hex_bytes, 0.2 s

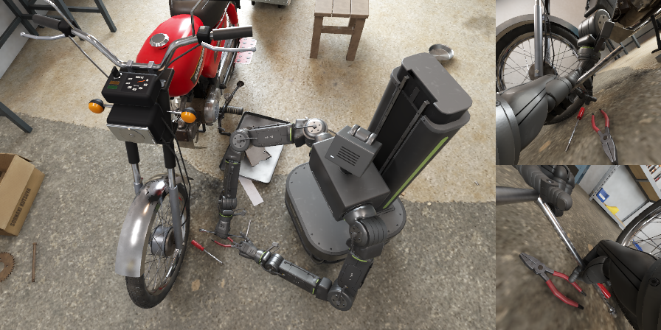R -214 1476 403, -2 99 -13, -34 -13 -93, 0, tips 9 47 98, 18 24 95, 5 37 47, -8 36 47, -18 35 43. L -143 1449 365, -53 75 41, 72 65 -26, 0, tips 53 -81 66, 19 -39 47, 5 -38 44, -10 -36 39, -24 -36 37. Base. Camera 1551, -7 88 47, 100 7 0

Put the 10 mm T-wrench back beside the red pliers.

7267E790186880E7E3FFF8008008008008008008008008008008008008008008007A381293B7C47B384DFFF800800800800800800800800800800800800800800800800800800
